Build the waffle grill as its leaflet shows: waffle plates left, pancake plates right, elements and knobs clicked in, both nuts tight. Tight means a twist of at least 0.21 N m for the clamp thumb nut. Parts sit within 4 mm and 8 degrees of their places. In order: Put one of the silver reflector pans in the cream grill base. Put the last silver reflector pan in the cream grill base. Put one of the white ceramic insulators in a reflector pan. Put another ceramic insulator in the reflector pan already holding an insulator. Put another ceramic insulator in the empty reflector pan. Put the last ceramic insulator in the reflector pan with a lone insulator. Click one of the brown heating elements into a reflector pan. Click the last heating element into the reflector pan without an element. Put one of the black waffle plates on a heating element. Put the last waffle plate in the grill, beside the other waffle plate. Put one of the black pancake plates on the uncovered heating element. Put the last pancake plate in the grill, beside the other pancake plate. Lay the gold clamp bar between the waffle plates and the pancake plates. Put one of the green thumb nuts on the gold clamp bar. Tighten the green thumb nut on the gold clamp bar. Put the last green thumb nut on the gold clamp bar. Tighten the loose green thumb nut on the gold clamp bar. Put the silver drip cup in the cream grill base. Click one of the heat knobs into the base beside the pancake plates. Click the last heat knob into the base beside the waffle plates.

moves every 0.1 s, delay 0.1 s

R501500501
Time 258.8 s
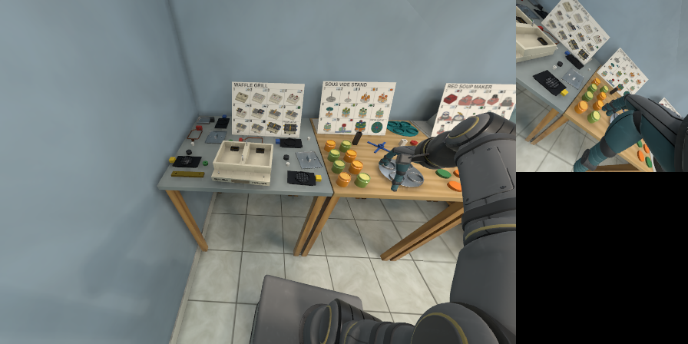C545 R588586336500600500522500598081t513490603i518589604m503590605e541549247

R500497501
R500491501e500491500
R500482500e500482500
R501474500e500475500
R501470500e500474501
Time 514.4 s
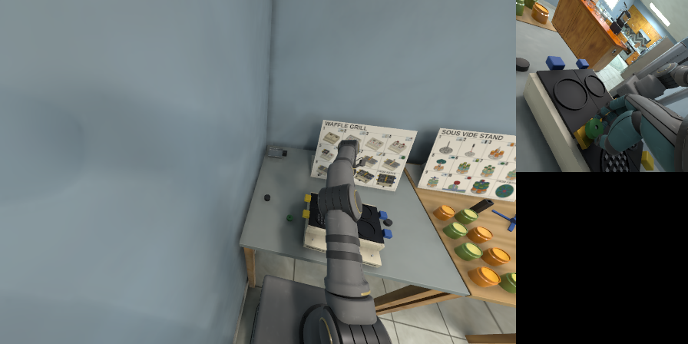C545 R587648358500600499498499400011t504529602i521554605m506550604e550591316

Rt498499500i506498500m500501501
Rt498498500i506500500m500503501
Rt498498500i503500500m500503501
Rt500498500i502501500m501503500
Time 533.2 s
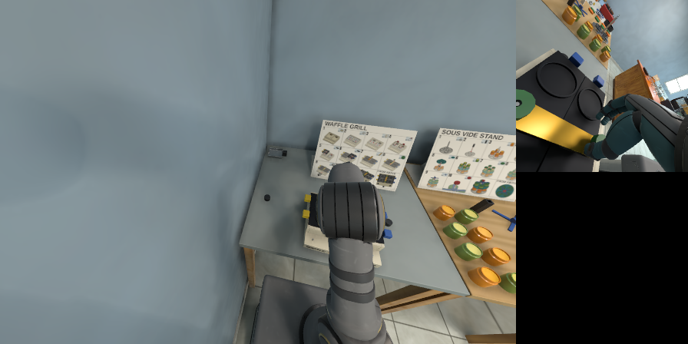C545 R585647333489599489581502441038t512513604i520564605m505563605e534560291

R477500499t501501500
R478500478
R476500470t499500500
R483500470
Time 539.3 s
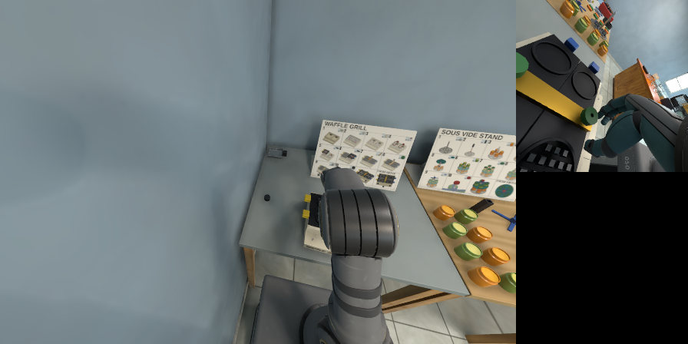C545 R577647326490599489581502441036t513515604i520564605m505563605e533556284

R520500523
R519500525
R506500528t506505500
R488500527t505507500
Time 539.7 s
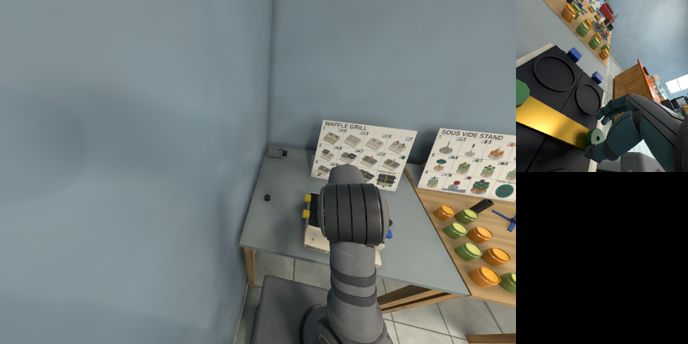C545 R585647331489599489581502441041t509510604i520563605m506564605e534560291

R477500510t502503500
R477500487t500501500
R478500472t499500500
R477500469m499496500
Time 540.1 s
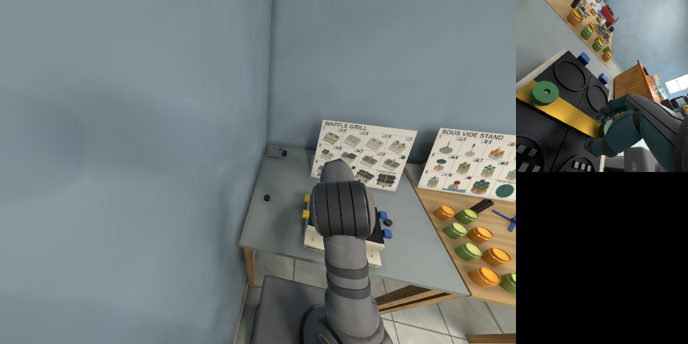C545 R580647335490599489581502441037t514516604i520563605m507567605e532561292

R494500473m499494500
R517500478t500499500i498494500m499498500
R528500495i499497500
R524500512i500499500
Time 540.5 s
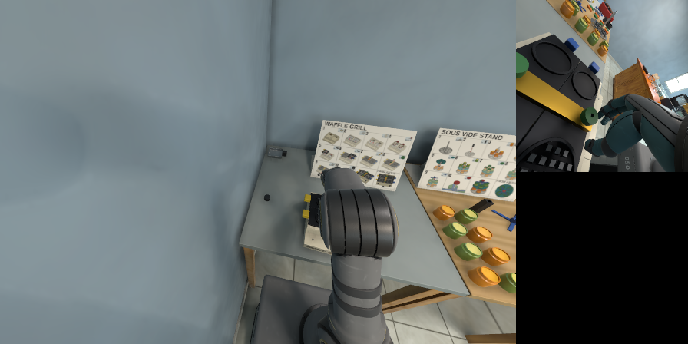C545 R577647326490599489581502441035t513515604i520564605m505563605e533556285

R519500523
R519500525
R506500528t506505500i500501500
R488500527t505507500
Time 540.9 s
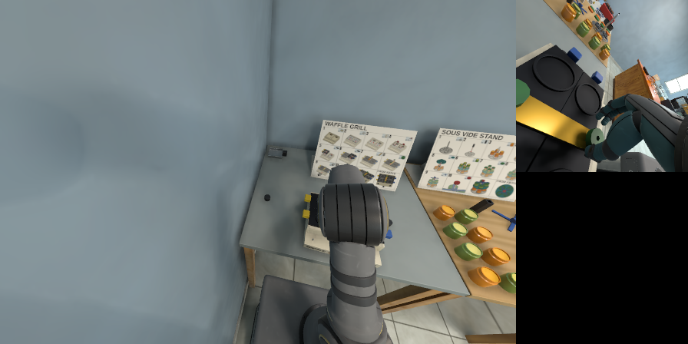C545 R585647331489599489581502441041t510510604i520563605m505563605e534560291

R477500510t501503500
R477500487t500501500
R478500472t499499500
R476500469
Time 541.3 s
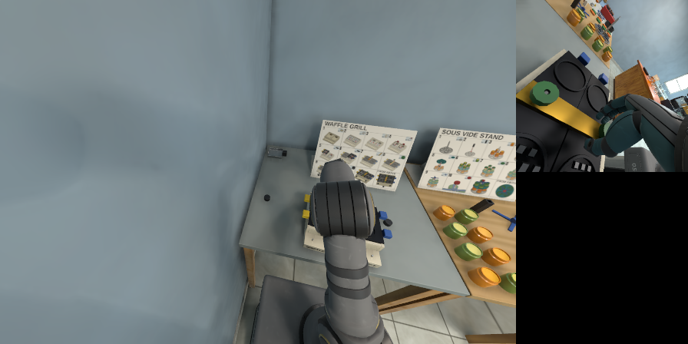C545 R580647335490599489581502441037t514516604i520564605m506567606e532561292

R494500473m500495499
R517500478i499494500
R528500495
R524500512
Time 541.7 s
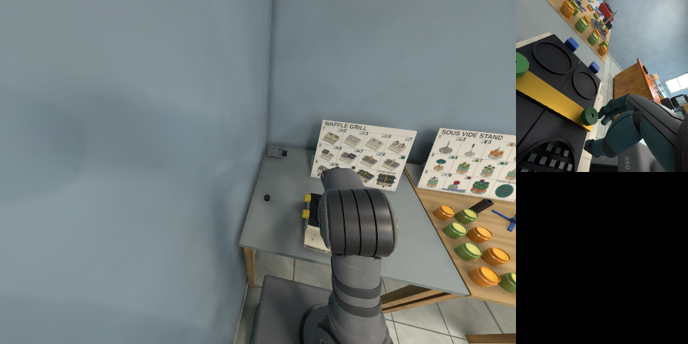C545 R576647327490599490581502441037t513515604i520565605m505563605e533556285

R520500523
R519500525
R506500528t506505500
R488500527t506507500
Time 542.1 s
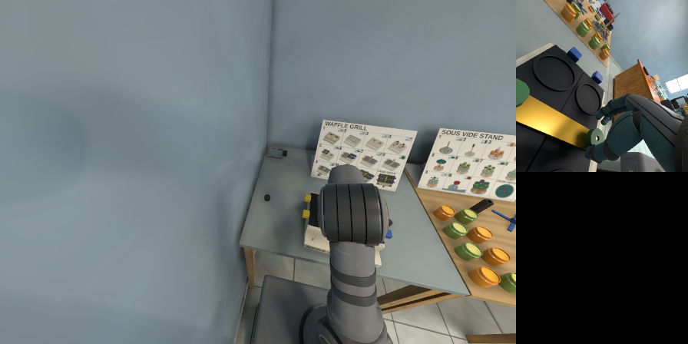C545 R585648331489599489581502441041t509509604i520563606m506563605e534560291

R477500510t502503500
R477500487t500501500
R478500472t499500500
R477500468
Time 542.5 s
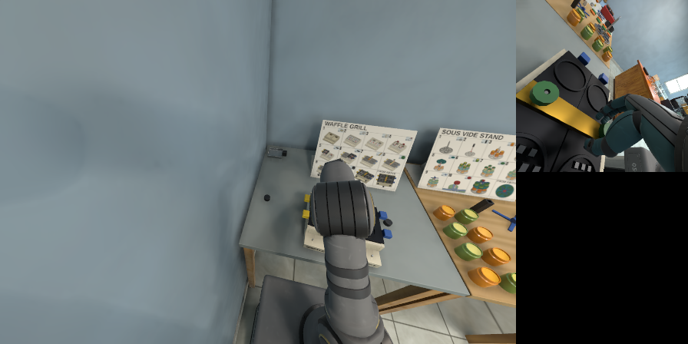C545 R580648335490599489581502441037t514516604i520563606m507566605e532561292

R493500472i499500500m498494500e499489480
R516500478i498494499m499498500
R527500495
R524500512i500499500m500501500
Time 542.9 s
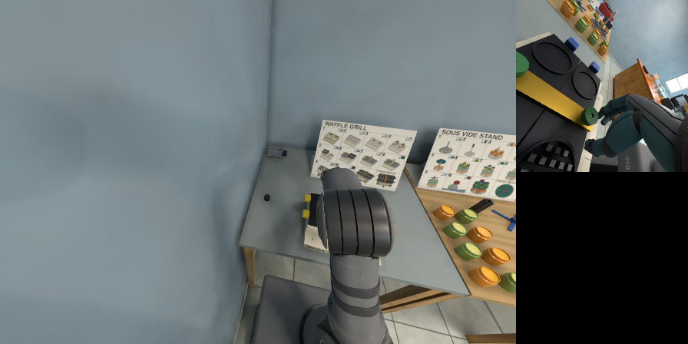C545 R577648326490599489581502441035t513516604i520564605m505563605e532557285

R520500522
R519500525
R507499530t510502501
R490500530t513507501
